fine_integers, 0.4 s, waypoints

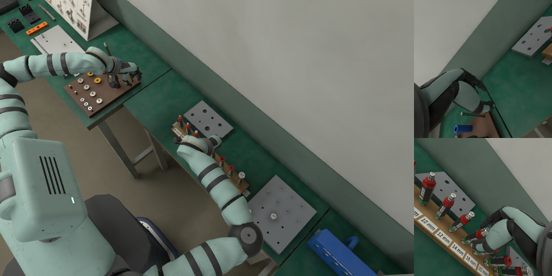R 551 -27 901, 1 1 -100, 100 0 1, 20, tips 13 16 105, 13 62 105, 5 36 58. L 519 378 953, 0 0 -100, -100 1 0, 17, tips 13 -19 104, 13 -60 106, 5 -37 62. Base. Camera 245 -326 1836, 31 33 -89, 72 -69 0
55100,-2734,90146,22219,22143,239,2013,1250,1627,10465,1253,6185,10528,501,3614,5790,51896,37776,95256,22114,-22298,-1,1708,1282,-1878,10437,1328,-6023,10563,530,-3670,6215,0,0,0

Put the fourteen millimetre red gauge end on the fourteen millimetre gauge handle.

55230,-3147,91444,22252,22193,166,2028,1239,1724,10465,1240,6203,10529,498,3718,6396,52082,37788,95169,22101,-22284,-18,1728,1293,-1857,10439,1323,-5966,10560,529,-3676,6231,-11,18,1
